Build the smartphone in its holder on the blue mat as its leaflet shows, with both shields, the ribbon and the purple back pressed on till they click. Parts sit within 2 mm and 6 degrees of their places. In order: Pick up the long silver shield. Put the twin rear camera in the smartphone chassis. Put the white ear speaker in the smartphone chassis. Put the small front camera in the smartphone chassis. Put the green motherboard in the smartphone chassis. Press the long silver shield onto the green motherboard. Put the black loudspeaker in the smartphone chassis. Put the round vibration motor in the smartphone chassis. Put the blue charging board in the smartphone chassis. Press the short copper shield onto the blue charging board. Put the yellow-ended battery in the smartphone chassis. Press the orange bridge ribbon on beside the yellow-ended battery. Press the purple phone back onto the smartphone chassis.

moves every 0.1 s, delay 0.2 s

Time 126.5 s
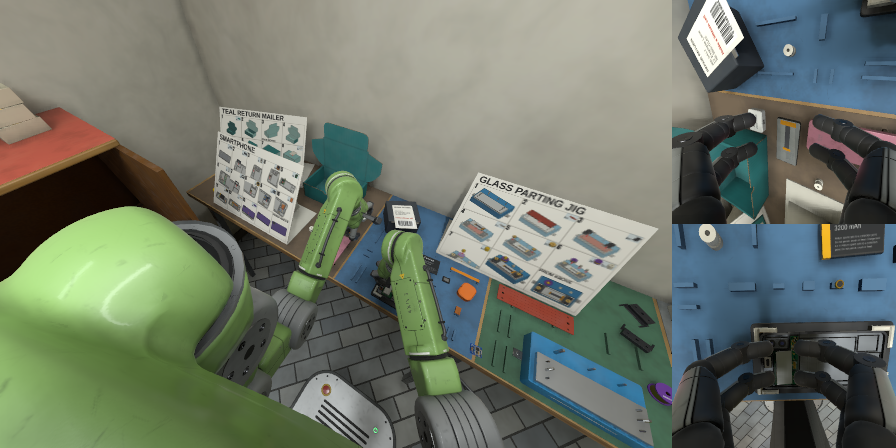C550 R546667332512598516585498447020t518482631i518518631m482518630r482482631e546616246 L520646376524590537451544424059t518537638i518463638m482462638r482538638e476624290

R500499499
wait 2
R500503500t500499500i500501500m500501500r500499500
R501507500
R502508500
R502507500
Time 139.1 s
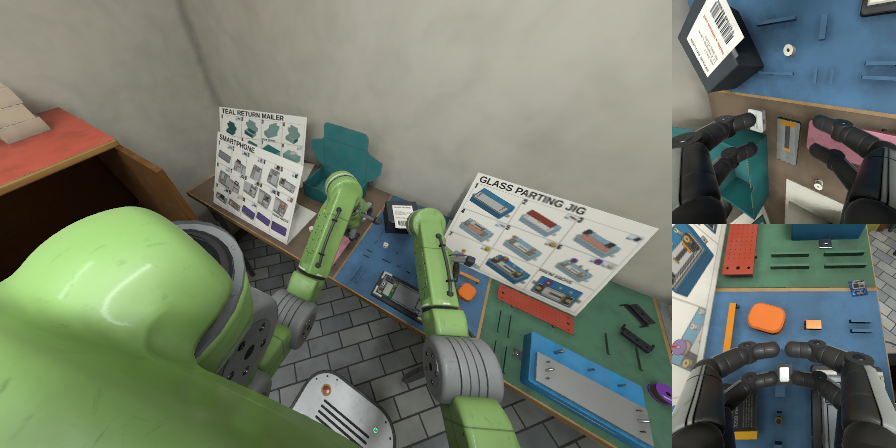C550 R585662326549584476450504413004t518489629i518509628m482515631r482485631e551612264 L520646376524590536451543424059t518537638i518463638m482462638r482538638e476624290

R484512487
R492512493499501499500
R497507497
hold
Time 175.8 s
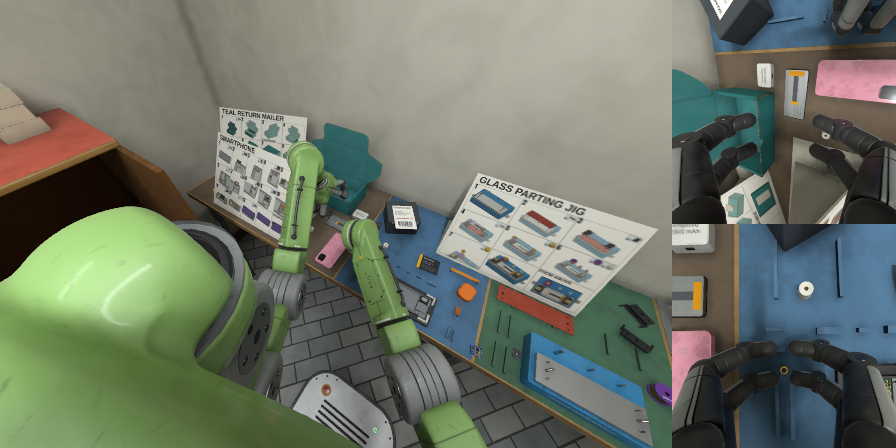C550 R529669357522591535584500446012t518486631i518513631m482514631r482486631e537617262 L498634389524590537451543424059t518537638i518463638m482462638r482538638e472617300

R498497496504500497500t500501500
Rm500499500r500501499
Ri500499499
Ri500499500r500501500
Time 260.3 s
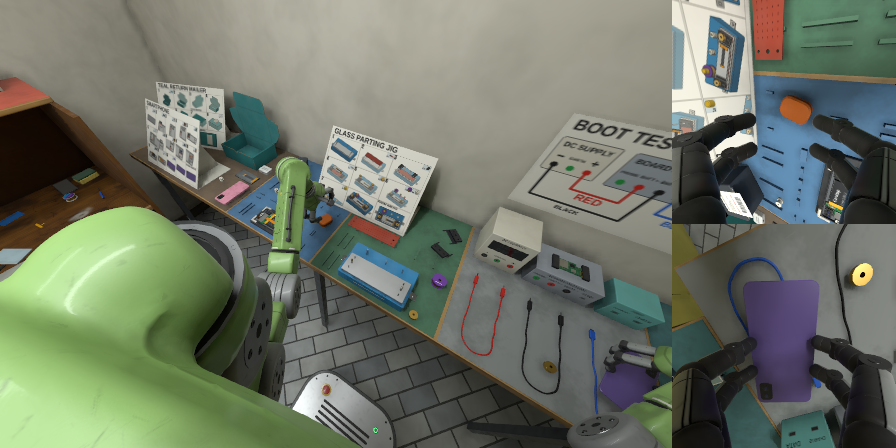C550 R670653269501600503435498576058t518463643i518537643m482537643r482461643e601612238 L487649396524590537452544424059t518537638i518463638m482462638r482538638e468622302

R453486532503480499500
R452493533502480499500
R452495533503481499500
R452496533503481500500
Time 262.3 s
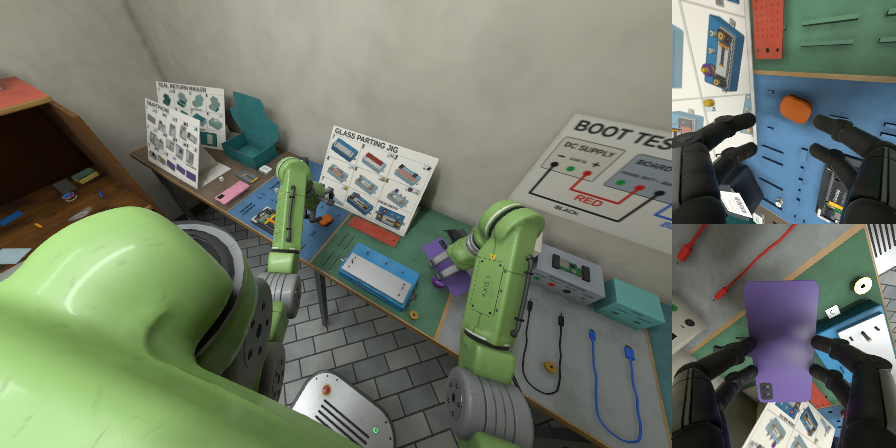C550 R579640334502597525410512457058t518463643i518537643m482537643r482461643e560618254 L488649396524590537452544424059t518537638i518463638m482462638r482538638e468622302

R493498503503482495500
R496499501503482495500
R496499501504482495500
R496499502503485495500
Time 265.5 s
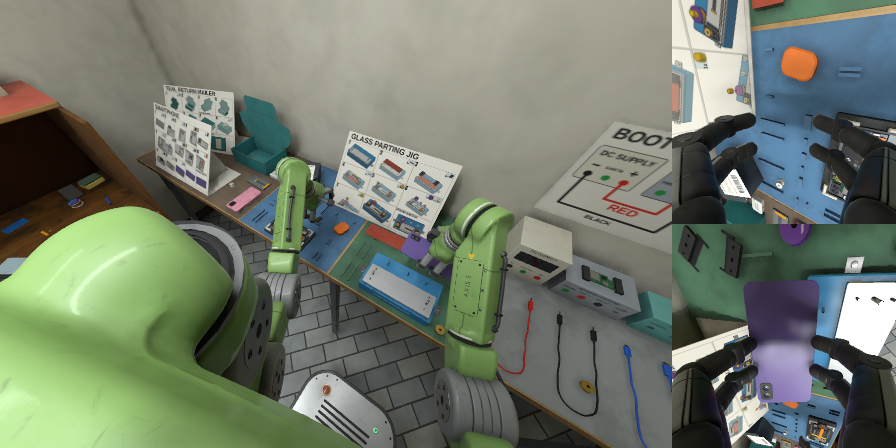C550 R570639340501594534447529421058t518463643i518537643m482537643r482461643e556619254 L487649397524590537452544424059t518537638i518463638m482462638r482538638e468622302

B500561499
B501563499
B501565499
B500566499
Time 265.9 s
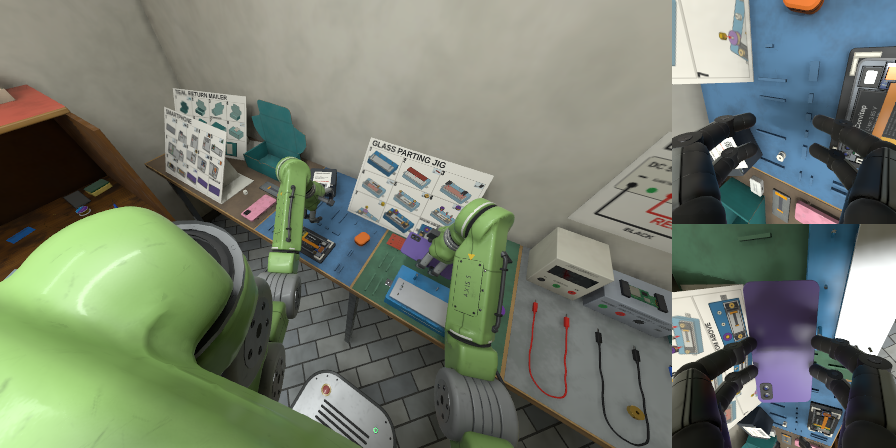C550 R570639340501594534447529421058t518463643i518537643m482537643r482461643e559619252 L487649396524590537452544424059t518537638i518463638m482462638r482538638e471622300

B500567499
R500499498 B500567499
B500566500
B500564500
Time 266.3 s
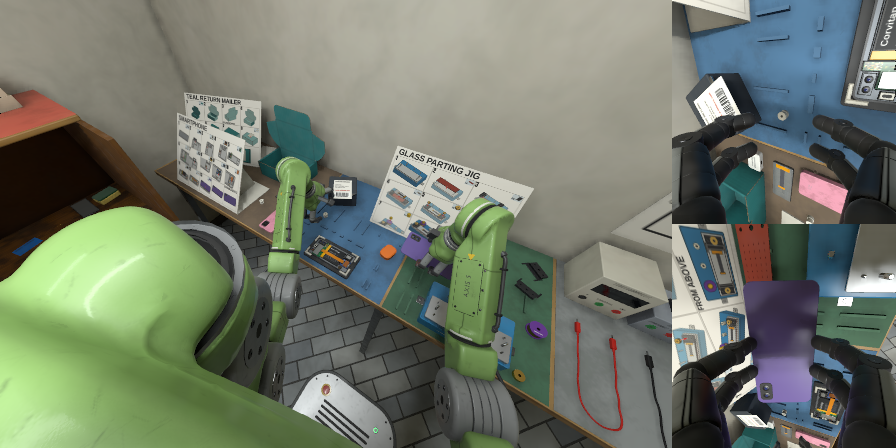C550 R570639340502594534447529421058t518463643i518537643m482537643r482461643e557619254 L488649396524590537452544424059t518537638i518463638m482462638r482538638e468622302

B500561499
B500558499
B500554499
B501550499
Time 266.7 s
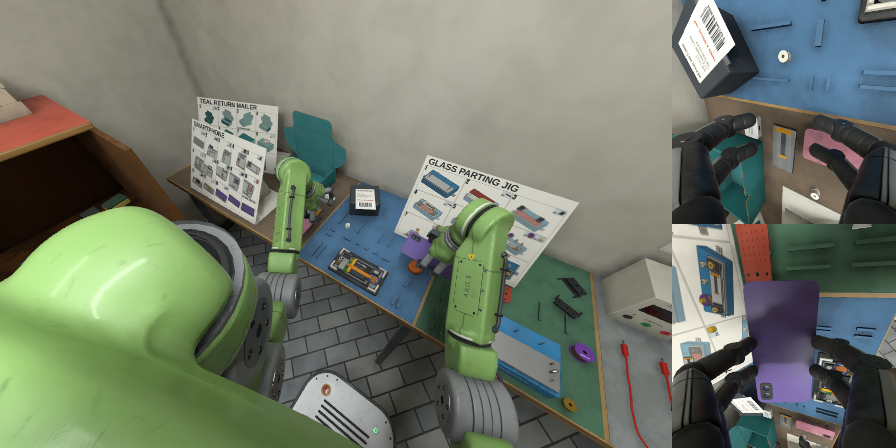C550 R570639340502594534447529421058t518463643i518537643m482537643r482461643e557619253 L488649396524590537452544424059t518537638i518463638m482462638r482538638e469622302

B500545499
B500539500
B500533500
B500527500
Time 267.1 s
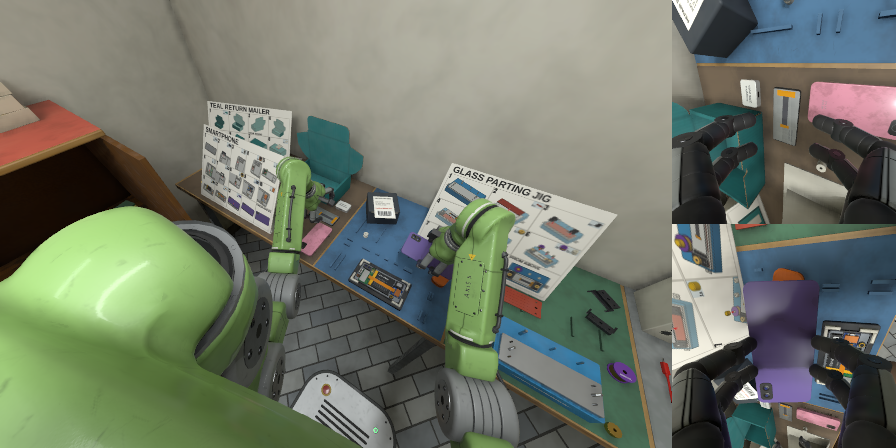C550 R570639340502594534447529421058t518463643i518537643m482537643r482461643e558619253 L488649396524590537452544424059t518537638i518463638m482462638r482538638e469622301

B500521499
B500514499
B500507500
hold
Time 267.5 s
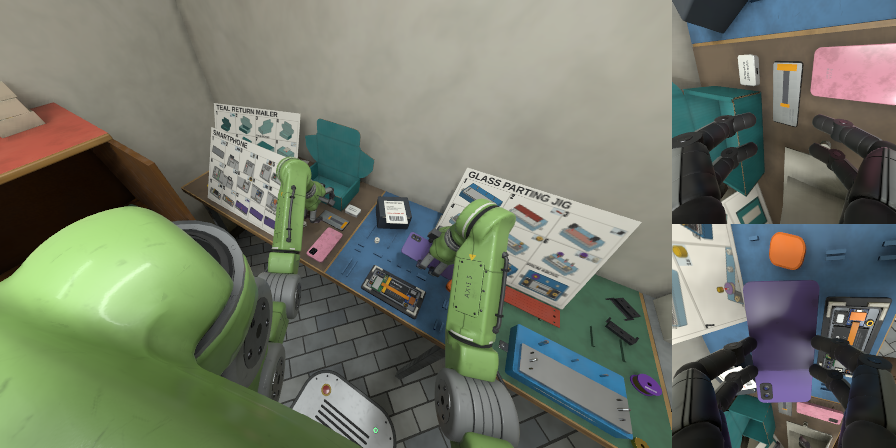C550 R571639340502594534447529421058t518463643i518537643m482537643r482461643e558619253 L488649396524590537452544424059t518537638i518463638m482462638r482538638e470622301

hold
hold
hold
hold
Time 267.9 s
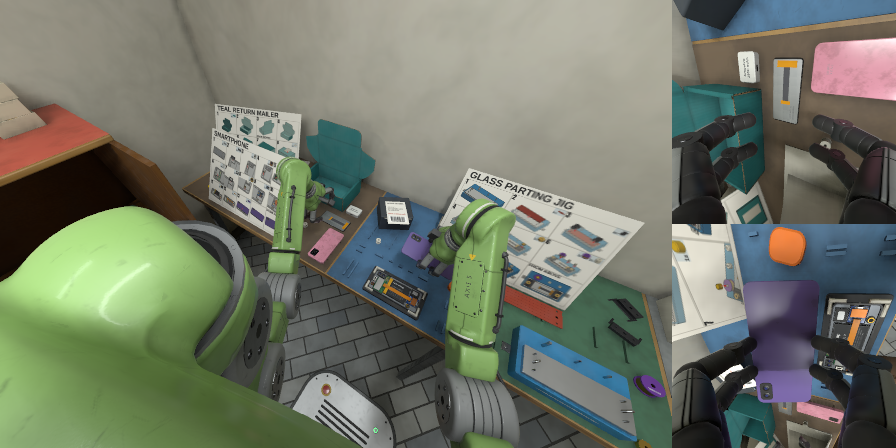C550 R570639340501594534447529421058t518463643i518537643m482537643r482461643e557619254 L488649396524590537452544424059t518537638i518463638m482462638r482538638e468622302

hold
hold
hold
hold
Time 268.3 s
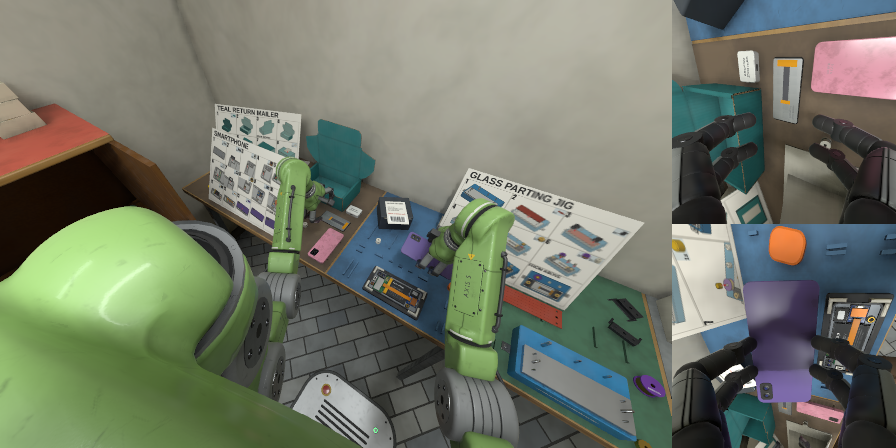C550 R570639340502594534447529421058t518463643i518537643m482537643r482461643e557619253 L488649396524590537452544424059t518537638i518463638m482462638r482538638e469622302

hold
R497502496499500500500
R492507494496500500500
R485513490493500500500
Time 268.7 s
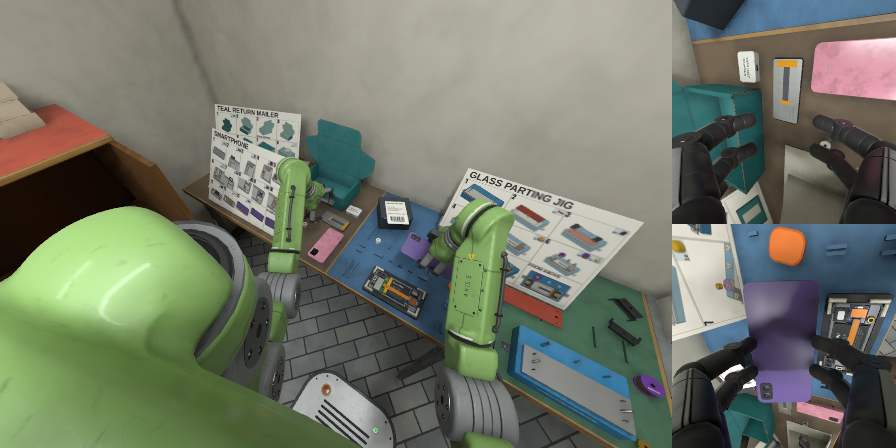C550 R570639340502594533447529421058t518463643i518537643m482537643r482461643e556619253 L488649396524590537452544424059t518537638i518463638m482462638r482538638e468622302

R479518487491500500500
R472524483488500501500
R467529481485500501500
R469529482485500501500
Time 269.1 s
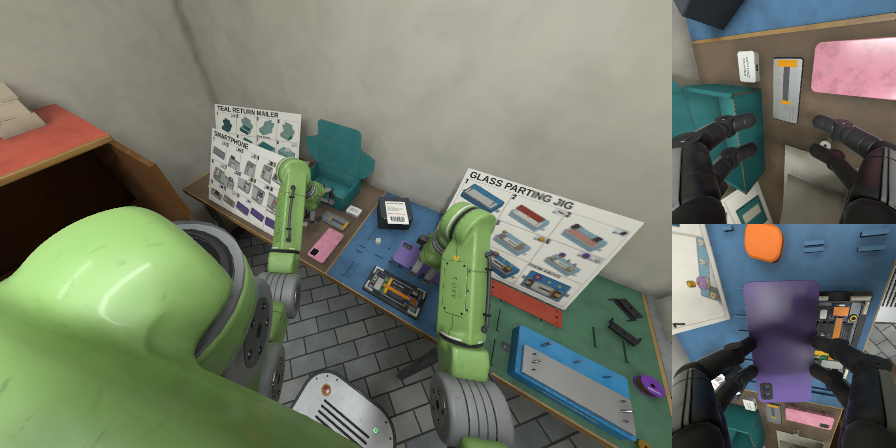C550 R563645336501597524447521418058t518463643i518537643m482537643r482461643e555619253 L488649396524590537452544424059t518537638i518463638m482462638r482538638e468622302

R474525485487500501500
R482519489490501501500
R488515492494500501500
R493513494
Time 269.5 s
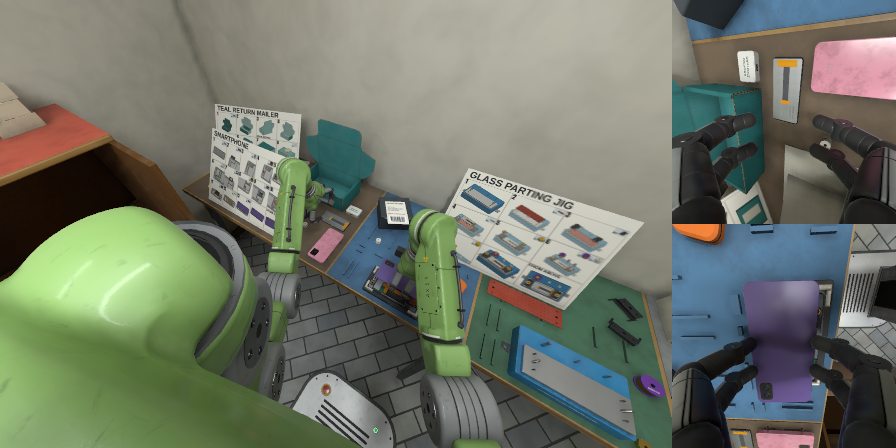C550 R551657329501600504446504416058t518463643i518537643m482537643r482461643e551619253 L488649396524590537452544424059t518537638i518463638m482462638r482538638e469622302

R495514495
R497513496
R498511498
R500507499
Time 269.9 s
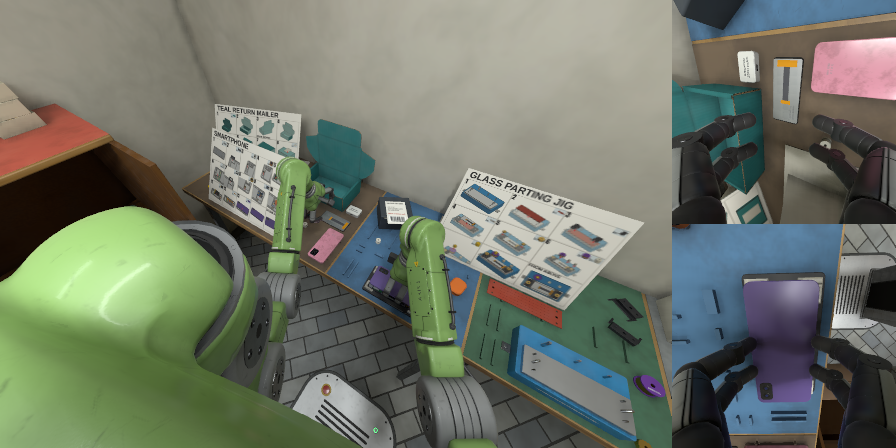C550 R548663327500600501446500416058t518463643i518537643m482537643r482461643e549621252 L488649396524590537452544424059t518537638i518463638m482462638r482538638e469622302

hold
hold
hold
hold
R500501498
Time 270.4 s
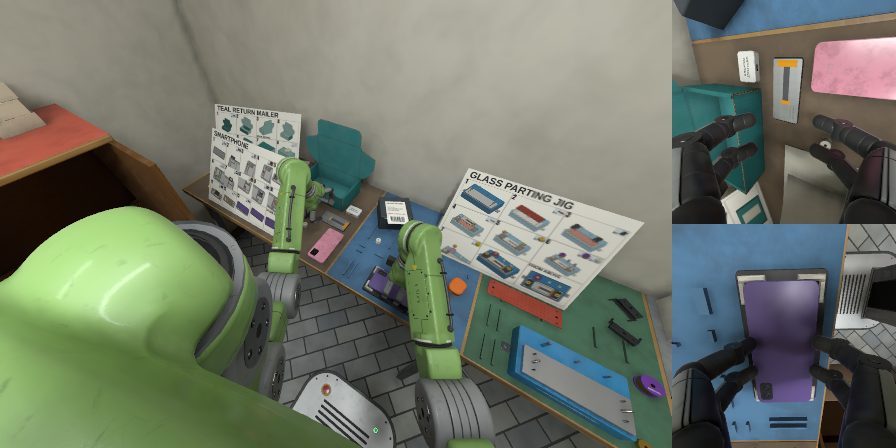C550 R548665327500600501446501416058t518463643i518537643m482537643r482461643e549623252 L488649396524590537452544424059t518537638i518463638m482462638r482538638e469622302

R500502499
R500502499
R500501499
hold
R500501498
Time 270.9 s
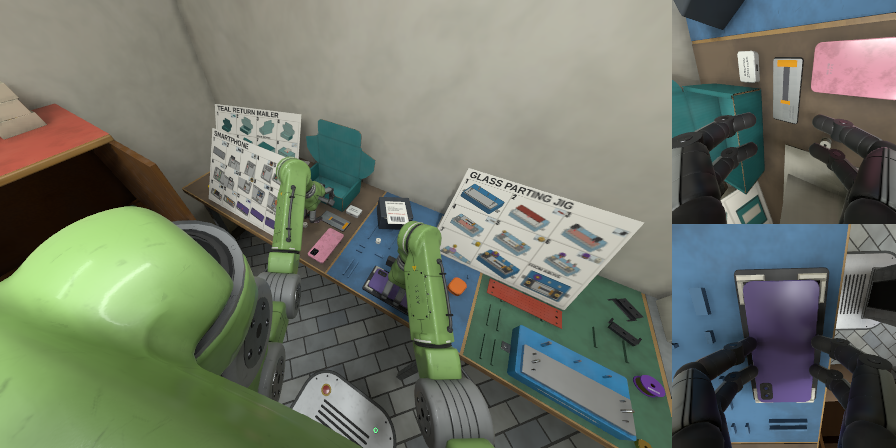C550 R548666327500600501446501416058t518464643i518537643m482537643r482461643e549623252 L488649396524590537452544424059t518537638i518463638m482462638r482538638e469622302

R500502499
R500503499
R500504499
R500505499
hold
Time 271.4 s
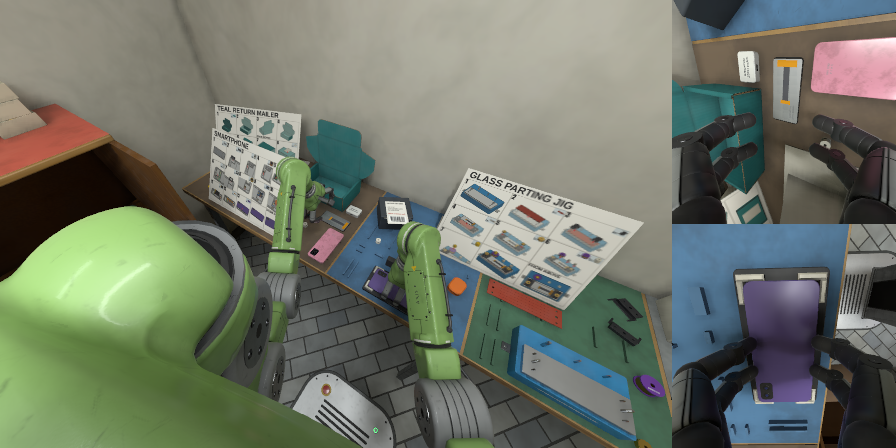C550 R548667327500600501446501416058t518464643i518538643m482537643r482461643e549624252 L488649396524590537452544424059t518537638i518463638m482462638r482538638e469622302

R501504498
R501502498
R500501498
R500500498
